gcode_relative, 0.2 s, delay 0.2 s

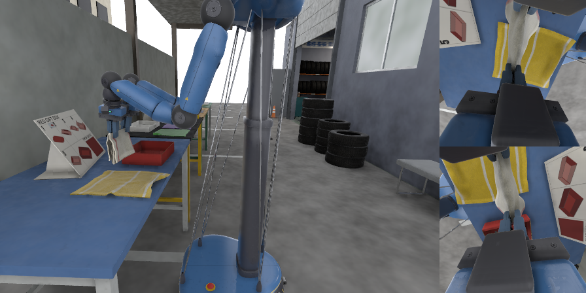R 501 -32 1012, 15 13 -98, 99 -9 14, 10. L 510 81 1011, 12 -16 -98, -99 9 -13, 8. Base. Camera 94 1071 1232, -4 -97 -26, -100 3 3

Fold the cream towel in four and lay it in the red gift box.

T1 G91 G1 X0.0 Y0.0 Z0.0 A0.0 B0.0 C0.0 S5.7
T2 G91 G1 X0.0 Y0.0 Z0.0 A0.0 B0.0 C0.0 S4.5
M100 (base) 0.0 -53.7 0.0
